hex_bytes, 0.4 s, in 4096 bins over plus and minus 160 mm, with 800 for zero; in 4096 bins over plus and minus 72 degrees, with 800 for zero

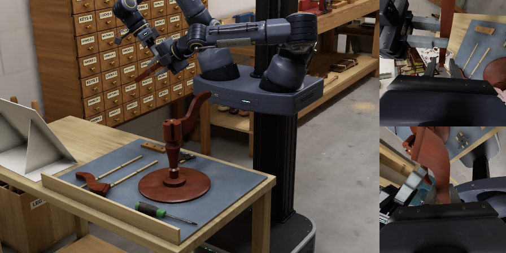R -110 444 1741, 54 82 -18, -13 29 95, 30. L -133 453 1682, -66 55 51, 54 82 -18, 32. Base. Camera 848, -1 37 93, 100 3 0

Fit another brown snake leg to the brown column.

800800800800800800FFA80F7F19C97FE80E806B4E800800800
